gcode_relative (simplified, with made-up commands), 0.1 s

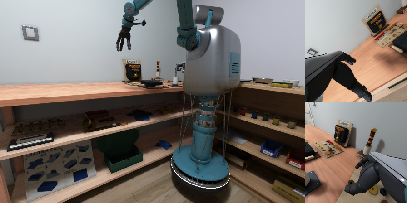R 490 -253 954, -12 49 -86, 97 25 0, 41, tips 15 8 125, 15 86 126, 6 43 74. L 351 510 1097, 0 0 -100, -100 0 0, 96, tips 15 12 123, 21 -106 124, 4 -106 125. Base. Camera -470 998 996, 71 -66 -24, -67 -74 5

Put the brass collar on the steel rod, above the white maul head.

T1 G91 G1 X9.3 Y-15.9 Z-12.3 A0.0 B-0.1 C-1.9 S41.6
